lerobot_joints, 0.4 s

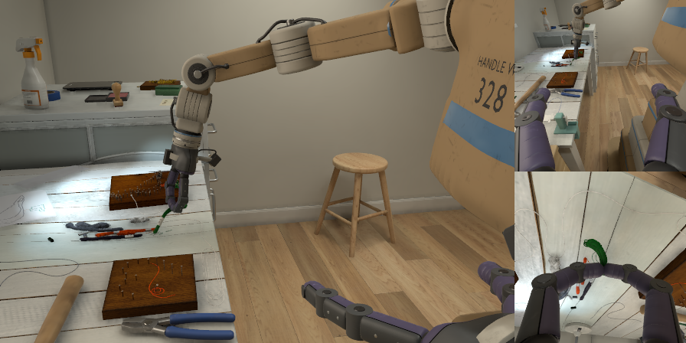R joints 73 52 -84 42 -62 6 -26, 477 -543 804, 25 7 -97, -28 96 -1, 0, tips 0 -4 130, 0 10 131. L joints 14 52 -16 123 -55 28 138, 285 118 1011, 0 -98 -18, -100 0 1, 126, tips 0 75 146, 0 -74 147. Torso joints 497. Camera 454 402 1210, -16 -93 -32, -98 17 0
{"right_j1.pos": 73.0, "right_j2.pos": 52.5, "right_j3.pos": -84.4, "right_j4.pos": 42.5, "right_j5.pos": -62.0, "right_j6.pos": 5.6, "right_j7.pos": -26.3, "right_grip.pos": 0, "right_thumb_x.pos": 0.0, "right_thumb_y.pos": -3.8, "right_thumb_z.pos": 129.9, "right_index_x.pos": 0.0, "right_index_y.pos": 10.5, "right_index_z.pos": 130.6, "left_j1.pos": 13.6, "left_j2.pos": 52.0, "left_j3.pos": -15.6, "left_j4.pos": 123.4, "left_j5.pos": -55.1, "left_j6.pos": 28.0, "left_j7.pos": 138.0, "left_grip.pos": 100, "left_thumb_x.pos": 0.0, "left_thumb_y.pos": 74.6, "left_thumb_z.pos": 146.0, "left_index_x.pos": 0.0, "left_index_y.pos": -74.1, "left_index_z.pos": 146.5, "t1.pos": 497.1}

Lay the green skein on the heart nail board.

{"right_j1.pos": 73.5, "right_j2.pos": 52.9, "right_j3.pos": -84.2, "right_j4.pos": 43.2, "right_j5.pos": -62.9, "right_j6.pos": 5.4, "right_j7.pos": -26.1, "right_grip.pos": 0, "right_thumb_x.pos": 0.0, "right_thumb_y.pos": -1.4, "right_thumb_z.pos": 128.6, "right_index_x.pos": 0.0, "right_index_y.pos": 6.0, "right_index_z.pos": 128.3, "left_j1.pos": 13.6, "left_j2.pos": 52.0, "left_j3.pos": -15.6, "left_j4.pos": 123.5, "left_j5.pos": -55.2, "left_j6.pos": 28.0, "left_j7.pos": 138.0, "left_grip.pos": 100, "left_thumb_x.pos": 0.0, "left_thumb_y.pos": 74.6, "left_thumb_z.pos": 146.0, "left_index_x.pos": 0.0, "left_index_y.pos": -74.1, "left_index_z.pos": 146.5, "t1.pos": 497.1}
